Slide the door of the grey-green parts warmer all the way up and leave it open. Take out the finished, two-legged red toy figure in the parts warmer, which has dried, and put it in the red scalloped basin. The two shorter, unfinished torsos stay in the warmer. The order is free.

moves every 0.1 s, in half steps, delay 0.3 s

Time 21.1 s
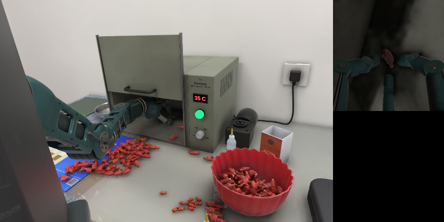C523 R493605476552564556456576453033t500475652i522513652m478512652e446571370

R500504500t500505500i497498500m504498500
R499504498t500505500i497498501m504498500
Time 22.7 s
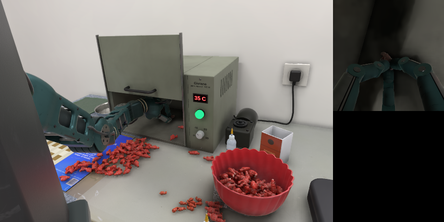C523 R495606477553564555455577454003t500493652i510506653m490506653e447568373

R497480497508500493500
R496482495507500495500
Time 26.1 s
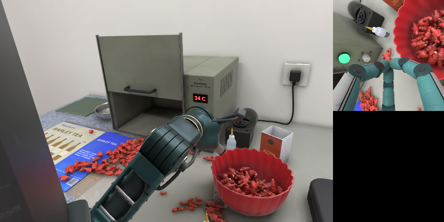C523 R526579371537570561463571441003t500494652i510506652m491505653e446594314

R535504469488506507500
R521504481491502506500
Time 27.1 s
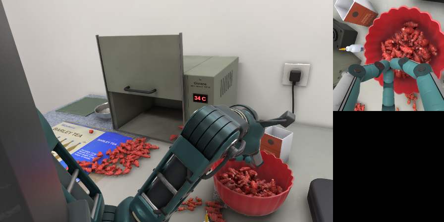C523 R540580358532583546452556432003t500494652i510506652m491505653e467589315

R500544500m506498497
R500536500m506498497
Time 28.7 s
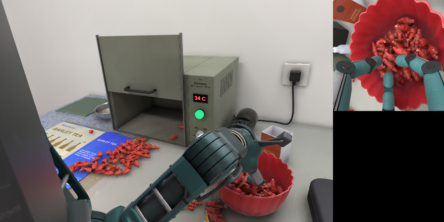C523 R540589357532583546452556432032t500477653i522513653m479512653e460591314

R486424482500500500500
R489436483
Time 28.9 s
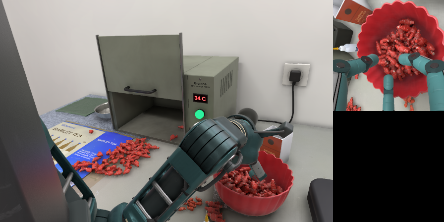C523 R539583356532583546452556432039t500472652i525514653m476514653e463590314

R491452488
R494470491
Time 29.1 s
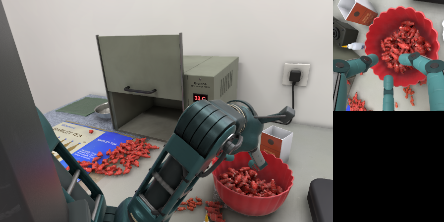C523 R538574354532583546452556432040t500472652i525514653m476514653e468589314

R496486495
R499494498
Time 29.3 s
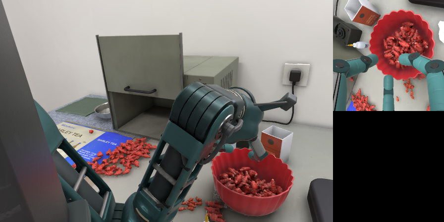C523 R537568352532583546452556432040t500472652i525514653m476514653e473586313

hold
hold
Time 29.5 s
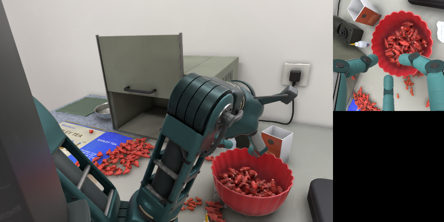C523 R536566352532583546452556432040t500472652i525514653m476514653e476585313

hold
hold
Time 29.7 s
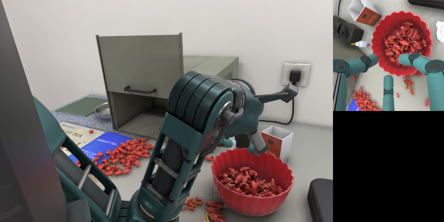C523 R536565351532583546452556432040t500472652i525514653m476514653e477585313

hold
hold
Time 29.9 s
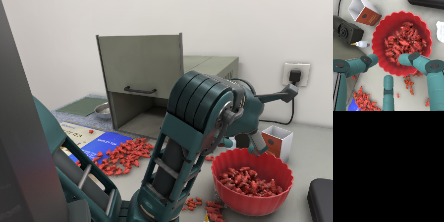C523 R536565351532583546452556432040t500472652i525514653m476514653e477585313

hold
hold
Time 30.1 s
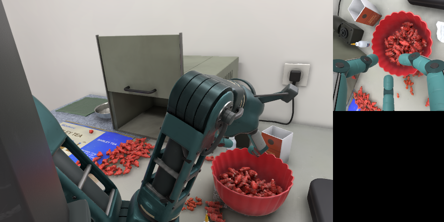C523 R536565351532583546452556432040t500472652i525514653m476514653e477585313

hold
hold
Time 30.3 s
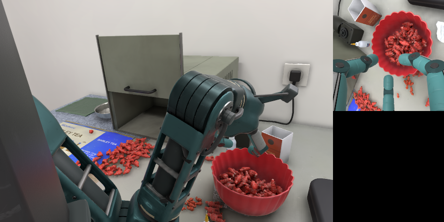C523 R536565351532583546452556432040t500472652i525514653m476514653e477585313

done
